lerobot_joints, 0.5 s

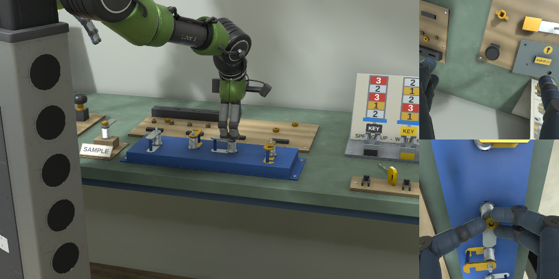R joints 2 -28 101 24 -45 136, 294 -203 54, -8 -4 -100, -88 -47 9, 6, tips 0 -12 129, 12 10 131, -12 12 131. L joints 14 -30 130 -31 -110 -77, 243 297 216, 8 -12 -99, -57 81 -15, 126, tips 0 75 145, 12 -74 147, -12 -74 147. Torso joints 833. Base. Camera -737 -1037 552, 70 62 -35, 65 -76 -1
{"right_j1.pos": 2.2, "right_j2.pos": -28.4, "right_j3.pos": 101.3, "right_j4.pos": 24.5, "right_j5.pos": -44.7, "right_j6.pos": 136.4, "right_grip.pos": 4, "right_thumb_x.pos": 0.0, "right_thumb_y.pos": -11.5, "right_thumb_z.pos": 128.6, "right_index_x.pos": 11.5, "right_index_y.pos": 10.4, "right_index_z.pos": 130.6, "right_middle_x.pos": -11.5, "right_middle_y.pos": 11.9, "right_middle_z.pos": 130.5, "left_j1.pos": 13.8, "left_j2.pos": -29.8, "left_j3.pos": 130.1, "left_j4.pos": -31.3, "left_j5.pos": -109.7, "left_j6.pos": -77.2, "left_grip.pos": 100, "left_thumb_x.pos": 0.0, "left_thumb_y.pos": 75.2, "left_thumb_z.pos": 145.4, "left_index_x.pos": 11.5, "left_index_y.pos": -74.1, "left_index_z.pos": 146.5, "left_middle_x.pos": -11.5, "left_middle_y.pos": -74.1, "left_middle_z.pos": 146.5, "t1.pos": 833.3, "forward.pos": 0.0, "left.pos": 0.0, "turn_left.pos": 0.0}

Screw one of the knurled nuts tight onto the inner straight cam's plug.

{"right_j1.pos": -0.8, "right_j2.pos": -29.4, "right_j3.pos": 102.0, "right_j4.pos": 16.1, "right_j5.pos": -39.2, "right_j6.pos": 153.2, "right_grip.pos": 13, "right_thumb_x.pos": 0.0, "right_thumb_y.pos": -17.1, "right_thumb_z.pos": 129.0, "right_index_x.pos": 11.5, "right_index_y.pos": 15.8, "right_index_z.pos": 131.0, "right_middle_x.pos": -11.5, "right_middle_y.pos": 17.2, "right_middle_z.pos": 131.1, "left_j1.pos": 13.8, "left_j2.pos": -29.8, "left_j3.pos": 130.1, "left_j4.pos": -31.3, "left_j5.pos": -109.7, "left_j6.pos": -77.2, "left_grip.pos": 100, "left_thumb_x.pos": 0.0, "left_thumb_y.pos": 75.2, "left_thumb_z.pos": 145.4, "left_index_x.pos": 11.5, "left_index_y.pos": -74.1, "left_index_z.pos": 146.5, "left_middle_x.pos": -11.5, "left_middle_y.pos": -74.1, "left_middle_z.pos": 146.5, "t1.pos": 833.4, "forward.pos": 0.2, "left.pos": 0.0, "turn_left.pos": 0.0}
